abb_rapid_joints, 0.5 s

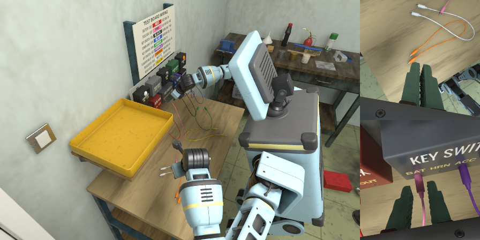R joints 123 35 -103 82 67 -57 55, 708 -215 179, 62 2 -78, 3 -100 0, 22. L joints 118 87 -65 140 -74 83 -164, 352 300 276, 34 -28 -90, -64 -77 0, 4. Torso joints 428. Base. Camera 143 738 981, 34 -67 -66, -89 -46 1
T_ROB_R: MoveAbsJ [122.6,35.0,-102.9,82.3,66.6,-57.3,55.3], vmax, fine, tool0;
T_ROB_R: g_MoveTo 21.6;
T_ROB_L: MoveAbsJ [117.9,87.5,-64.6,140.1,-74.3,82.8,-164.1], vmax, fine, tool0;
T_ROB_L: g_MoveTo 3.6;
Set_torso [427.5];
Set_base [0.0,0.0,0.0];

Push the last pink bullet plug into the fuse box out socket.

T_ROB_R: MoveAbsJ [124.1,39.7,-101.4,97.1,73.9,-51.2,37.9], vmax, fine, tool0;
T_ROB_R: g_MoveTo 30.6;
T_ROB_L: MoveAbsJ [118.0,87.4,-64.5,140.1,-74.2,82.8,-164.1], vmax, fine, tool0;
T_ROB_L: g_MoveTo 6.8;
Set_base [-0.1,0.0,0.0];
